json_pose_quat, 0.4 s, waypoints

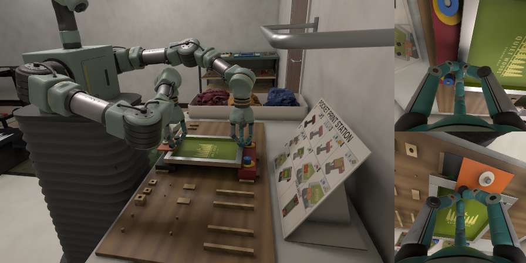R 372 -7 115, 0 1 -100, 25 97 1, 8, tips 0 -8 146, 16 5 143, -10 6 143. L 624 49 97, 0 0 -100, -81 -59 0, 0, tips 0 4 146, 5 -5 146, -5 -5 146. Base. Camera 661 -829 521, -21 90 -39, 98 21 -6
{"right": {"position": [0.372, -0.007, 0.115], "rotation": [0.001, -0.127, -0.992, -0.003], "gripper": 0.008, "thumb": [0.000, -0.008, 0.146], "index": [0.016, 0.005, 0.143], "middle": [-0.010, 0.006, 0.143]}, "left": {"position": [0.624, 0.049, 0.097], "rotation": [0.000, -0.890, 0.455, 0.000], "gripper": 0.000, "thumb": [0.000, 0.004, 0.146], "index": [0.005, -0.005, 0.146], "middle": [-0.005, -0.005, 0.146]}, "base": [0.000, 0.000, 0.000]}

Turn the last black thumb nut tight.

{"right": {"position": [0.372, -0.007, 0.105], "rotation": [0.000, -0.142, -0.990, 0.001], "gripper": 0.000, "thumb": [0.000, -0.001, 0.142], "index": [0.007, 0.003, 0.142], "middle": [-0.006, 0.003, 0.141]}, "left": {"position": [0.624, 0.049, 0.094], "rotation": [0.000, -0.890, 0.455, 0.001], "gripper": 0.023, "thumb": [0.000, -0.016, 0.134], "index": [-0.019, 0.010, 0.127], "middle": [0.019, 0.010, 0.127]}}
